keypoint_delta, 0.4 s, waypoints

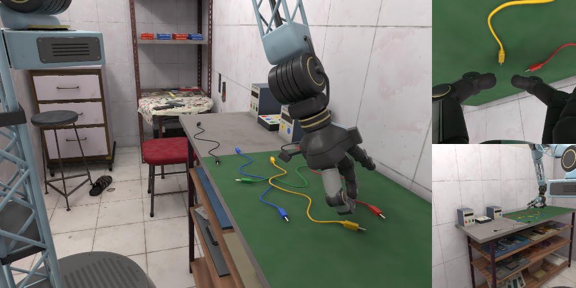R 287 331 525, 47 86 -17, 49 -9 87, 22, tips 0 -24 158, 30 125 157, 0 21 160, -30 125 157. Camera 1242, 1 37 93, 100 -2 0

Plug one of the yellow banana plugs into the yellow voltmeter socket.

R505558503500499500499499489t500500500i500500501m500500500r500500501
